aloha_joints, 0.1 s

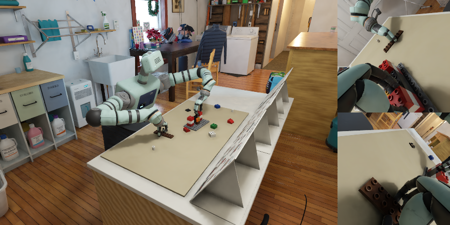R joints 79 93 -56 130 136 -62 -25, 431 -190 806, 0 1 -100, 1 100 1, 16, tips 14 19 91, 15 58 91, 5 37 55. L joints 113 68 -78 104 144 -68 -21, 529 80 872, 1 0 -100, 7 100 0, 27, tips 11 -18 105, 20 -58 105, 5 -58 106. Torso joints 82. Base. Camera 1092 -1085 1459, -52 75 -41, 83 56 -2
[1.969, 1.186, -1.368, 1.814, 2.506, -1.195, -0.371, 0.34, 0.011, -0.018, 0.105, 0.020, -0.058, 0.105, 0.005, -0.058, 0.106, 1.375, 1.628, -0.980, 2.260, 2.367, -1.083, -0.440, 0.20, 0.014, 0.019, 0.091, 0.015, 0.058, 0.091, 0.005, 0.037, 0.055, 0.082, 0.000, 0.000, 0.000]

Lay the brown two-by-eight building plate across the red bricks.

[1.968, 1.187, -1.368, 1.814, 2.505, -1.195, -0.372, 0.15, 0.013, -0.026, 0.103, 0.019, -0.054, 0.105, 0.005, -0.053, 0.104, 1.377, 1.628, -0.980, 2.260, 2.369, -1.086, -0.438, 0.02, 0.014, 0.021, 0.090, 0.015, 0.054, 0.091, 0.005, 0.037, 0.055, 0.081, 0.000, 0.000, 0.000]
